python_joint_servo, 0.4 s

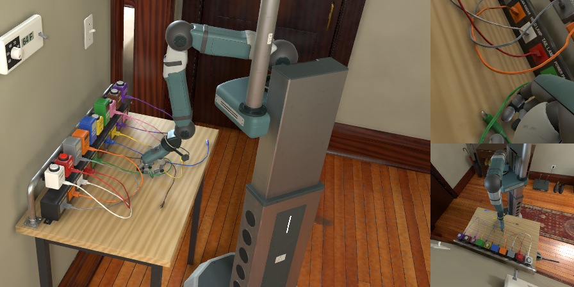R joints -62 76 116 -51 -17, 261 368 2, 17 -4 -98, 25 97 0, 12, tips 18 28 107, 18 66 108, 6 43 75. Torso joints 857. Base. Camera -1180 1057 1216, 69 -46 -55, -49 -86 11
arm.servo_j([-1.082, 1.332, 2.028, -0.889, -0.302])
arm.gripper.move(0.012)
arm.move_thumb(0.018, 0.028, 0.107)
arm.move_index(0.018, 0.066, 0.108)
arm.move_middle(0.006, 0.043, 0.075)
torso.move(0.857)
base.move(0.000, 0.000, 0.000)

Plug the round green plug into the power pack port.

arm.servo_j([-1.093, 1.345, 2.019, -0.893, -0.305])
